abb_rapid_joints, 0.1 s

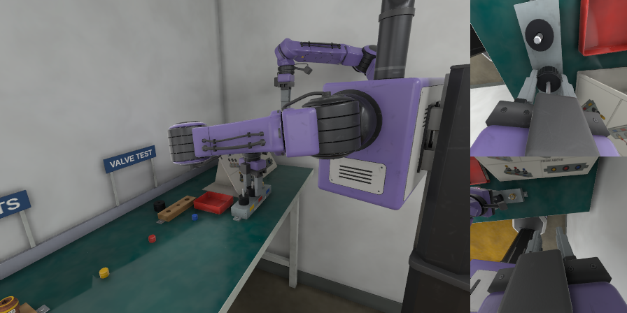R joints 138 43 66 100 -16 -117 67, 460 -181 347, 0 0 -100, 39 -92 0, 31. L joints 82 33 84 108 -69 -100 -164, 433 63 54, 0 0 -100, 100 -2 0, 44. Torso joints 711. Base. Camera -122 651 419, 71 -65 -27, -68 -73 -5
T_ROB_R: MoveAbsJ [138.1,43.0,65.7,100.2,-16.3,-116.7,67.5], vmax, fine, tool0;
T_ROB_R: g_MoveTo 31.1;
T_ROB_L: MoveAbsJ [82.3,32.9,84.4,108.3,-68.6,-99.6,-164.4], vmax, fine, tool0;
T_ROB_L: g_MoveTo 44.3;
Set_torso [710.8];
Set_base [0.0,0.0,0.0];

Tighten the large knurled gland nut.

T_ROB_R: MoveAbsJ [138.1,42.9,65.8,100.1,-16.2,-116.7,67.5], vmax, fine, tool0;
T_ROB_L: MoveAbsJ [82.3,33.0,84.5,108.3,-68.6,-99.6,-164.4], vmax, fine, tool0;
T_ROB_L: g_MoveTo 33.2;
